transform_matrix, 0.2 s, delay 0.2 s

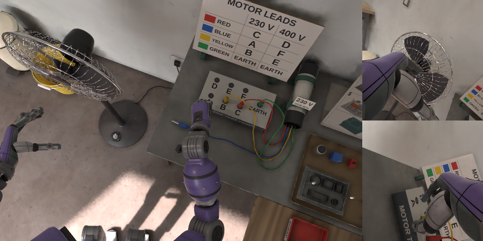R 649 -379 90, 35 -46 -82, 92 32 21, 29, tips 15 16 124, 16 77 125, 6 43 74, -10 40 66. L 490 79 350, 49 -72 -49, -81 -58 4, 96, tips 15 12 123, 21 -106 124, 4 -106 125, -13 -107 122. Base. Camera 352 -292 1132, 24 1 -97, 8 -100 1
right matrix: -0.163 0.924 0.346 0.649 0.826 0.320 -0.464 -0.379 -0.540 0.211 -0.815 0.090; gripper: 0.029; thumb: 0.015 0.016 0.124; index: 0.016 0.077 0.125; middle: 0.006 0.043 0.074; ring: -0.010 0.040 0.066
left matrix: 0.314 -0.811 0.494 0.490 -0.377 -0.584 -0.719 0.079 0.871 0.039 -0.489 0.350; gripper: 0.096; thumb: 0.015 0.012 0.123; index: 0.021 -0.106 0.124; middle: 0.004 -0.106 0.125; ring: -0.013 -0.107 0.122
base: 0.000 0.000 0.000

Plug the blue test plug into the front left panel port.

right matrix: -0.068 0.967 0.245 0.635 0.952 0.136 -0.273 -0.363 -0.298 0.215 -0.930 0.091; thumb: 0.015 0.017 0.124
left matrix: 0.314 -0.811 0.494 0.491 -0.377 -0.584 -0.719 0.079 0.871 0.039 -0.489 0.350
